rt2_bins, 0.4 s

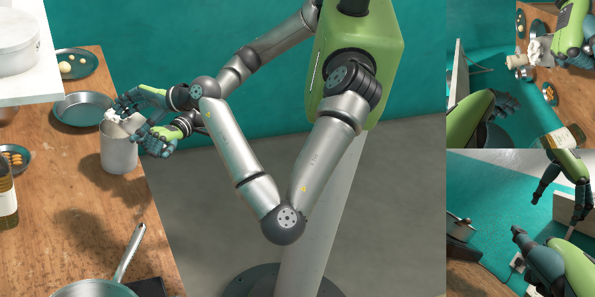R 512 215 126, 41 69 -60, 33 50 80, 0, tips 66 95 79, 22 41 60, 5 38 54, -12 39 47, -29 43 61. L 553 264 293, 70 38 -60, -43 90 7, 91, tips 15 6 124, 21 -100 125, 4 -99 125, -12 -99 122, -27 -97 106. Camera 323 1380 1179, 0 -77 -64, -99 -8 9

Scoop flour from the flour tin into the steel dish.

0 125 130 116 106 102 131 255 128 128 128 128 128 128 128 128 128 128 128 128 128 128 128 128 128 128 128 128 128 14 128 128 128 128 128 128 128 128 128 128 128 128 128 128 128
